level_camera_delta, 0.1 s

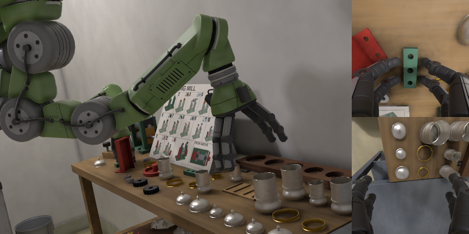R 116 246 911, 20 98 -5, 84 -14 52, 126, tips 18 -74 147, 18 74 147, -18 74 147, -18 -74 147. L -273 411 1695, 0 100 0, -47 0 88, 34, tips 18 25 146, 18 -25 146, -18 -25 146, -18 25 146. Base. Camera 430, -3 16 99, 98 17 0

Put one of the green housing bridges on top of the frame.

R500500500500500500500i500500500m500500500r500500500 L500505500500500500493t500496500i500504500m500504500r500496500 B500500500
